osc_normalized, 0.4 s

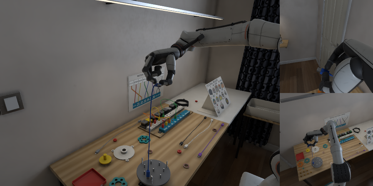R 527 66 517, -23 55 -80, 65 70 29, 1, tips 24 50 155, 26 81 157, 9 64 89, -15 61 79, -31 59 72. Base. Camera 205 609 717, 56 -75 -35, -80 -60 1

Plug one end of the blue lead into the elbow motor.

[-0.004, 0.004, -0.002, 0.000, 0.000, 0.000, 1.00, -0.007, -0.025, 0.012, -0.006, 0.025, 0.013, 0.000, 0.000, 0.000, -0.003, 0.007, -0.007, -0.006, 0.005, -0.008, 0.000, 0.000, 0.000]
